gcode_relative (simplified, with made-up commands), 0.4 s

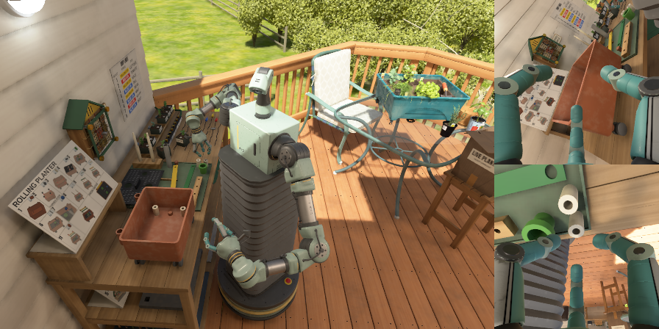R 39 -518 917, -12 18 -98, -99 -11 10, 46, tips 0 -31 147, 27 16 147, -27 16 147. L 390 154 1077, -11 -99 0, -86 10 -50, 67, tips 0 42 146, 36 -21 147, -36 -21 146. Base. Camera 779 832 1999, -50 -61 -61, -78 62 1

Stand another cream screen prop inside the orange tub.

T1 G91 G1 X-1.3 Y1.3 Z-14.4 A-0.1 B0.0 C-1.6 S46.3
T2 G91 G1 X0.0 Y0.0 Z0.0 A0.0 B0.0 C0.0 S67.5
